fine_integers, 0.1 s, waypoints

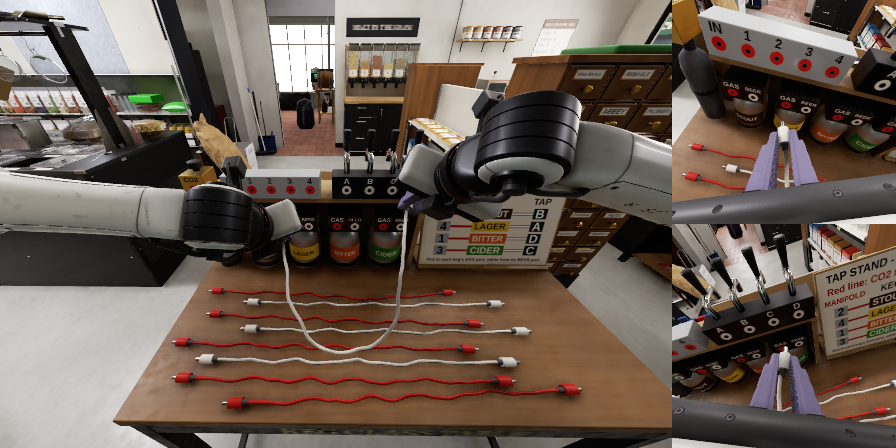R 540 -146 310, 75 3 -67, -27 -90 -34, 17. L 544 120 230, 74 -1 -67, 24 -93 28, 16. Base. Head 0 35. Camera 158 0 534, 82 0 -57, 0 -100 0
54017,-14613,30957,-26264,5815,-11652,1659,54365,12007,22996,26904,5088,11861,1649,0,0,0,1,6113

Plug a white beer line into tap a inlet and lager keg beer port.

55805,-7388,32513,-25493,3194,-10894,0,56078,10068,22467,26242,2444,11057,0,4,-2,-8,64,6105
